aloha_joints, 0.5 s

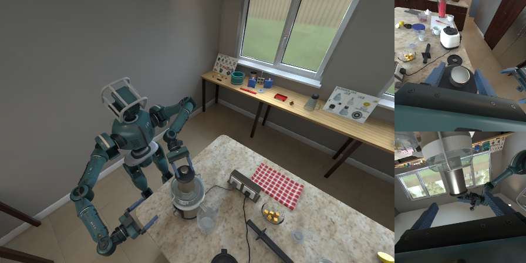R joints 89 49 -93 49 2 90 -94, 567 -260 342, 0 100 0, -100 0 -1, 110. L joints 126 17 -106 91 -113 52 -109, 599 -31 434, 84 -29 -46, -34 -94 -1, 69. Torso joints 498. Base. Camera 973 -314 1161, -51 51 -69, 73 68 -3
[2.203, 0.300, -1.845, 1.589, -1.975, 0.910, -1.905, 0.62, 1.551, 0.855, -1.618, 0.862, 0.029, 1.569, -1.632, 1.00, 0.498, 0.000, 0.000, 0.000]

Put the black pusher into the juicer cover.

[2.326, 0.419, -1.783, 1.794, -1.897, 1.020, -1.876, 0.83, 1.551, 0.856, -1.618, 0.863, 0.029, 1.569, -1.632, 1.00, 0.498, 0.000, 0.000, 0.000]
